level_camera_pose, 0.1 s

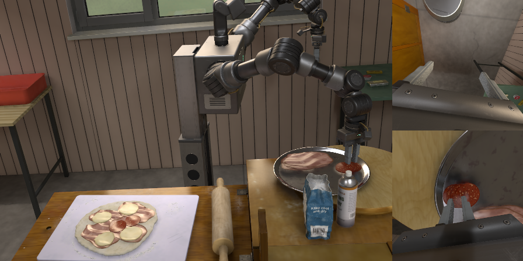R 481 811 1365, -4 100 -2, -92 -4 -38, 19. L 549 670 2163, 0 100 0, 20 0 98, 110. Base. Camera 978, -4 43 90, 100 9 0
R620703591496600498408496462019 L637667791500600500520500598110 B500500500

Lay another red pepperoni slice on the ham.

R621704591
